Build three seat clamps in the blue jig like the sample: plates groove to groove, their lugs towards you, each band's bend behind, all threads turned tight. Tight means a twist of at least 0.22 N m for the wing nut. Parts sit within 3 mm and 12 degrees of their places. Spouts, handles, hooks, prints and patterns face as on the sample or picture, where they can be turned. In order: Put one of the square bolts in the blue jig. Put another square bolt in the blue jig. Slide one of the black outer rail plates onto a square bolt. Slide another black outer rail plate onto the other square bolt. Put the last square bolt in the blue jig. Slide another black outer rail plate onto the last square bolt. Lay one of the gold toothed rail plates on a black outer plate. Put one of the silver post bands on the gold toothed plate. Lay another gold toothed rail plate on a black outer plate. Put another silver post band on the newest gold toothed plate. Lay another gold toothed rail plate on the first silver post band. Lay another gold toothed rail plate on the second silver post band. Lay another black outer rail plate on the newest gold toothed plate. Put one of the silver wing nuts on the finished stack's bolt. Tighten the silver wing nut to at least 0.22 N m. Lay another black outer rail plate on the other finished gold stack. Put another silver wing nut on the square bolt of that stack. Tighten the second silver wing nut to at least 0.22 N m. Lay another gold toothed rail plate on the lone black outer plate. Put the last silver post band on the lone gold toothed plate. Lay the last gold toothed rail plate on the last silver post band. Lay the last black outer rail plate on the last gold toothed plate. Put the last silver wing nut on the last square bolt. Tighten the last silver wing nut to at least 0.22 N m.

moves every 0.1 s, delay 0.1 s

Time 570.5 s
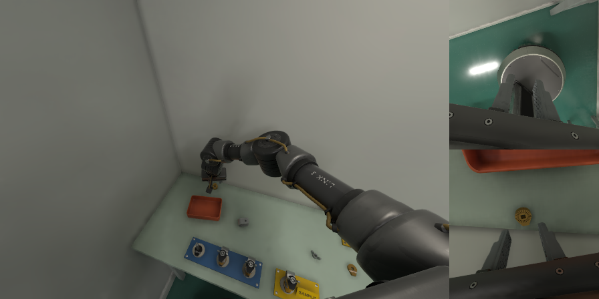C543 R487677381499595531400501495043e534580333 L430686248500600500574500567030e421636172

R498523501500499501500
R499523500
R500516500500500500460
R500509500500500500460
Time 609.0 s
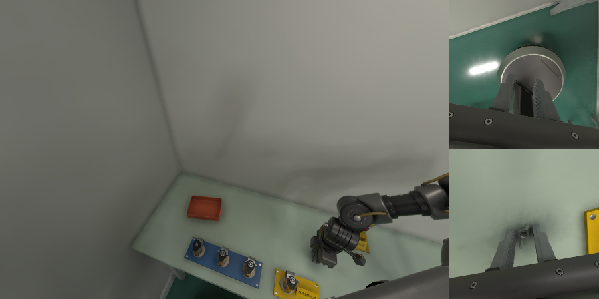C543 R588687300500600500462500408020e638579299 L430686248500600500574500567030e421636172

hold
hold
hold
hold
R497489501500494500500
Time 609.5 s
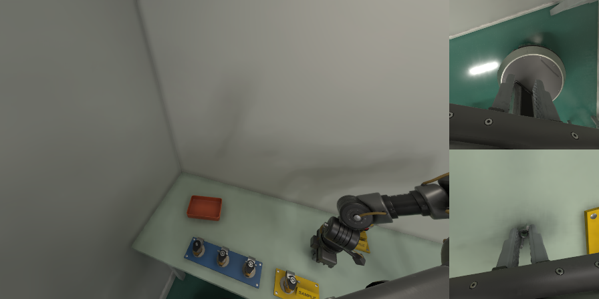C543 R588687301500600500462500408016e638579299 L430686248500600500574500567030e421636172

R492478503500485500500e498489508
R477476509500470500500e485492523
R462480514499456500500e470499537
R453484516499449499500e458503545
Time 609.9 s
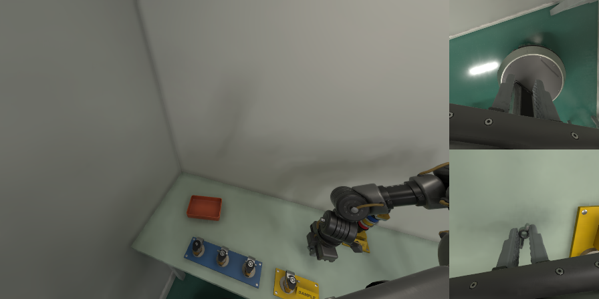C542 R580678304499600500494500400016e635576304 L429685248500600500574500567030e420636172

R450487515500448499500e451504545
R449488509500448500500e448501542
R449488504500448500500e443500538
R449488501500449500500e441500533
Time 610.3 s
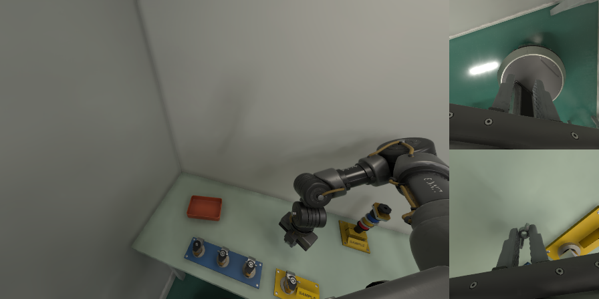C543 R559672308500600500569500427016e615577322 L430686248500600500574500567030e421636172

R448488499500449500500e439499528
R448488498500448500500e436494524
R447488497500447501500e432483521
R448488497500448501500e434481515
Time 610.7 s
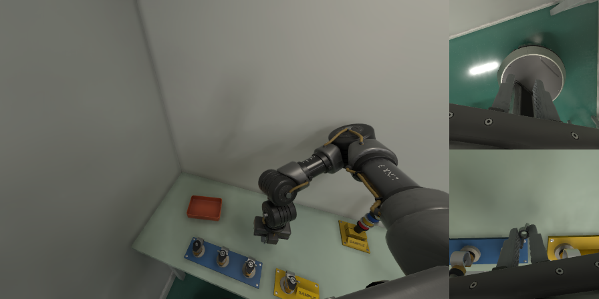C543 R536667308500600500600500498016e587576335 L430686248500600500574500567030e420636172

R447488497500447500500e438486509
R449488496500448500500e443489503
R449488497500448501500e447488499
R448488497500447501500
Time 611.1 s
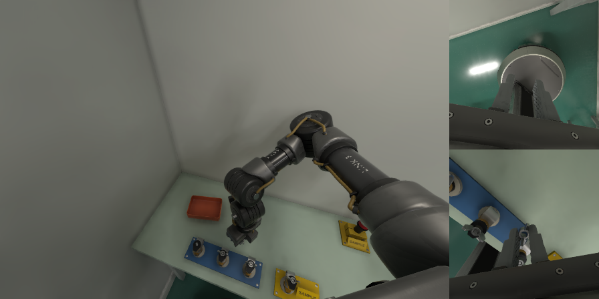C543 R513662306500600500570500571016e560568340 L430686248500600500574500567030e421636172

R448488497500448500500
R448489497500448500500
R449491497500448500500
R453499497500451501500
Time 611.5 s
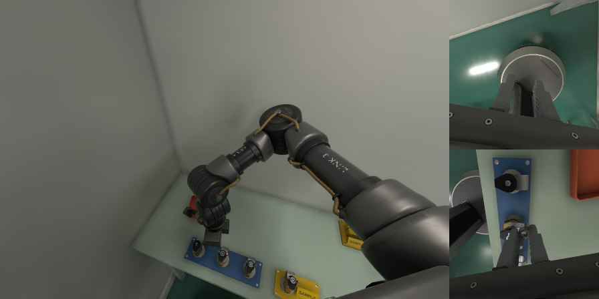C543 R490657305500600500498500600016e537563337 L430686248500600500574500567030e421636172

R459509498500456501500
R475517499500466500500
R490520499500478500500
R498514500500488501500
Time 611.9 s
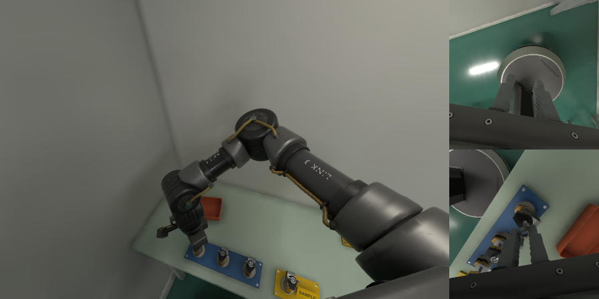C543 R475662304501600500443500582016e522563331 L430686248500600500574500567030e421636172

hold
hold
R500500500
hold
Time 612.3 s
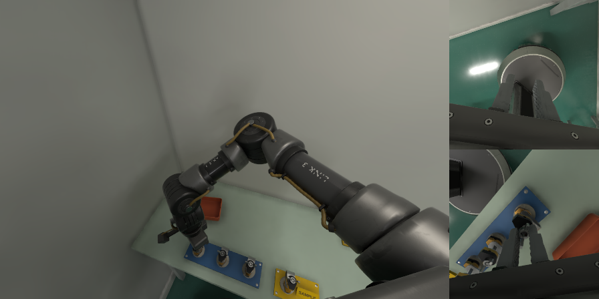C543 R475664304500600500437500578016e521565330 L430686248500600500574500567030e420636172

R500501500
R501502500
R501504500
R500505500
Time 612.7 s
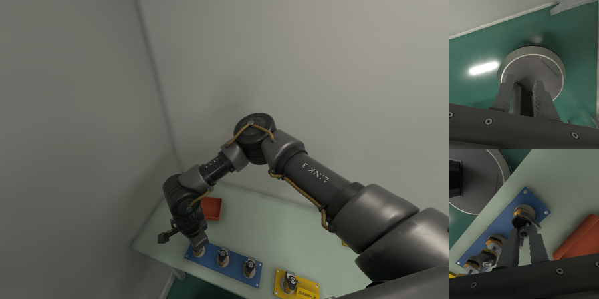C543 R475665304500600500438500578016e521566330 L430686248500600500574500567030e421636172

R500504500
R500503500
hold
hold
R500501500499523500500
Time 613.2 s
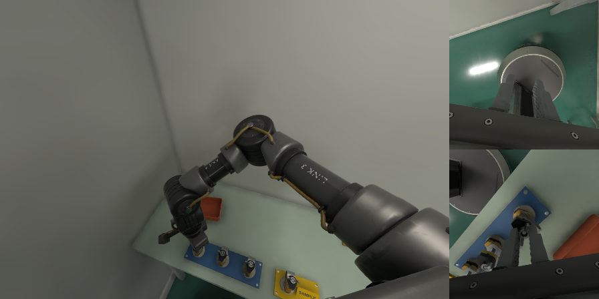C543 R475666304500600500438500578016e521567330 L430686248500600500574500567030e421636172

R500501500499546500500
R501501500500555500500
R501501500500556500500
R501501500500556500500e502505500
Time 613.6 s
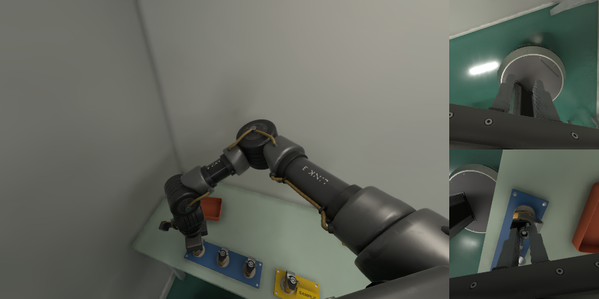C543 R475666304499600500487500599016e523571330 L430686248500600500574500567030e421636172

R501501500500556500500e499498500
R501501500500556500500e497498499
R501501500500556500500
R501501500500555500500e498500499
